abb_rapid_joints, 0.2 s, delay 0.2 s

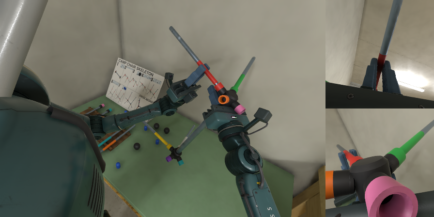R joints 43 37 -49 111 -29 1 -78, 521 -13 447, 52 79 32, 85 -47 -24, 18. L joints 33 12 -33 89 2 51 -112, 493 30 506, 9 -47 88, -100 -4 8, 11. Torso joints 441. Base. Camera 121 -186 677, 57 55 -61, 74 -67 8
T_ROB_R: MoveAbsJ [42.7,37.2,-48.9,111.4,-29.5,1.1,-77.5], vmax, fine, tool0;
T_ROB_R: g_MoveTo 18.3;
T_ROB_L: MoveAbsJ [33.5,11.6,-32.5,89.3,2.3,50.5,-111.9], vmax, fine, tool0;
T_ROB_L: g_MoveTo 11.2;
Set_torso [440.6];
Set_base [0.0,0.0,0.0];

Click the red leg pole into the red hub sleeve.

T_ROB_R: MoveAbsJ [44.6,37.3,-50.8,111.7,-29.2,-0.5,-77.0], vmax, fine, tool0;
T_ROB_R: g_MoveTo 0.0;
T_ROB_L: MoveAbsJ [33.6,11.2,-33.8,88.8,1.4,50.3,-111.8], vmax, fine, tool0;
T_ROB_L: g_MoveTo 0.1;
Set_base [-0.1,0.0,0.0];
